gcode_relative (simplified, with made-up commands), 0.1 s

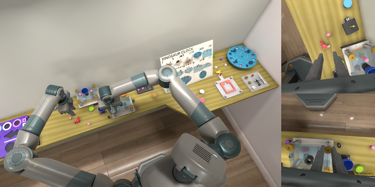R 557 158 935, 0 0 -100, 14 99 0, 21. L 641 393 988, 0 0 -100, 97 -24 0, 31. Base. Camera 61 143 2041, 44 -16 -88, -40 -92 -3

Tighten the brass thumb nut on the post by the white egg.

T1 G91 G1 X0.0 Y0.0 Z0.0 A0.0 B0.0 C-11.9 S0.0
